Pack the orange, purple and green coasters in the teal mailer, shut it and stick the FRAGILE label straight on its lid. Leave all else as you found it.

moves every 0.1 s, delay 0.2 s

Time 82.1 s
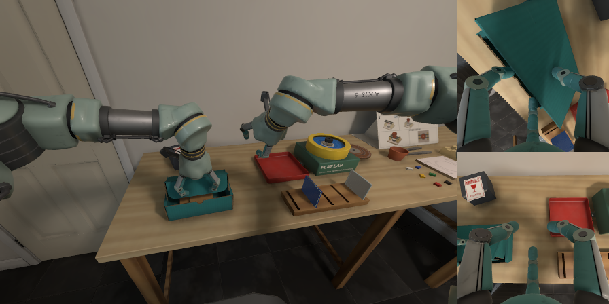C532 R523565371488572569592535480055t500465647i531518646m469518647e596517307 L475593350495596527479472594071t500544647i538478647m462479646e416525301

hold
Li499504500
Lm500502501
hold
R499499499
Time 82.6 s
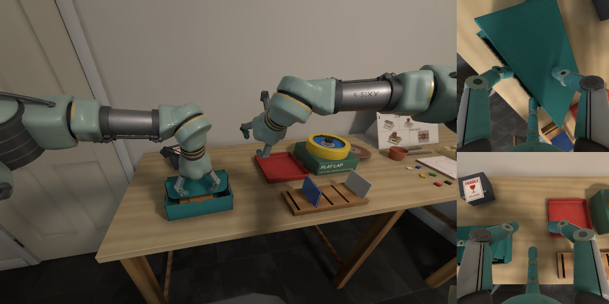C532 R522565371488572569592535480055t500465647i531518646m469518647e596517307 L475593350495596527479472594071t500543646i538479647m462479647e416525301

Lt500496500
Li499503500m500501500
R499499499
Lm500501499
hold
L499503498502500501500
L499508496507500502500i498503500
L499512494507501502500m501501500
L500512493503501501500
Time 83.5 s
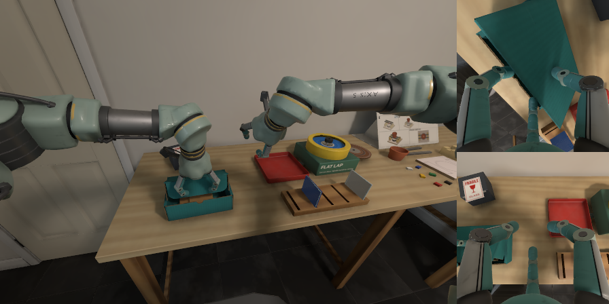C532 R522565371487572569592535480055t500465647i531518646m469518647e596517307 L475594350494595530479469593070t500543647i538479647m462479647e416525301

L499510494496500499500
L499507495488500498500i499504499
L499505497483500497500
L499503498481500496500
